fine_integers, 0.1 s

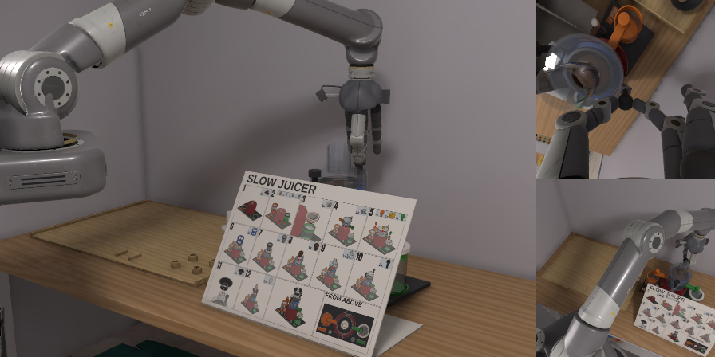R 759 155 280, 0 1 -100, 53 85 0, 21, tips 0 -23 175, 30 99 175, 0 21 177, -30 99 174. Base. Camera 63 -1300 595, 30 93 -22, 95 -31 -2
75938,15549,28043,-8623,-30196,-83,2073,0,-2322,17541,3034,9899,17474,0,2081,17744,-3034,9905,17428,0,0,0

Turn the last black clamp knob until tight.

75881,15548,28123,-8226,-30305,-80,611,0,-1822,17341,3034,9960,17423,0,1281,17444,-3034,10005,17428,-4,2,2
